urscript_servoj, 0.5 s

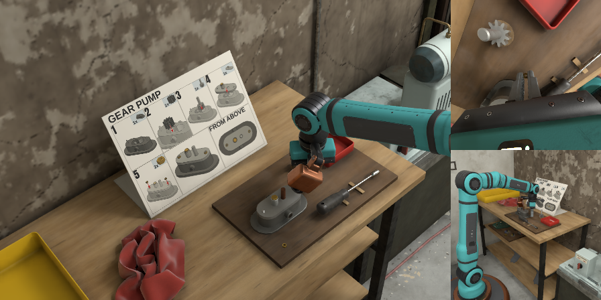R joints 10 4 105 0 72 -133, 669 -105 54, -1 0 -100, -84 -55 0, 9. Camera 241 895 1190, 42 -60 -69, -85 -52 -7
servoj([0.1716, 0.0613, 1.8312, 0.0010, 1.2524, -2.3223])
rq_move(234)

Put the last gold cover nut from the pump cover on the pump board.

servoj([0.1727, 0.0688, 1.8722, -0.0019, 1.1988, -2.1990])
rq_move(208)
